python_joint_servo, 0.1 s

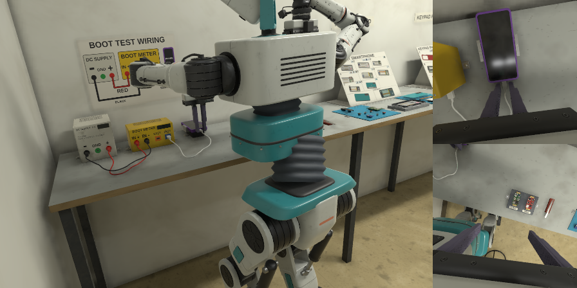R joints 128 68 -67 137 -33 114 -95, 186 -257 299, 0 0 -100, 0 -100 0, 128. L joints 90 14 -95 80 91 -85 58, 499 32 50, 1 -1 -100, -14 -99 1, 22. Torso joints 328. Base. Camera -615 603 424, 81 -47 -34, -52 -85 -8
right.servo_j([2.237, 1.189, -1.174, 2.384, -0.583, 1.987, -1.664])
right.gripper.move(0.128)
left.servo_j([1.579, 0.250, -1.657, 1.404, 1.583, -1.477, 1.010])
left.gripper.move(0.022)
torso.move(0.328)
base.move(0.000, 0.000, 0.000)

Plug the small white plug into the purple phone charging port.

right.servo_j([2.237, 1.189, -1.173, 2.384, -0.582, 1.988, -1.664])
left.servo_j([1.593, 0.254, -1.648, 1.414, 1.593, -1.491, 1.016])
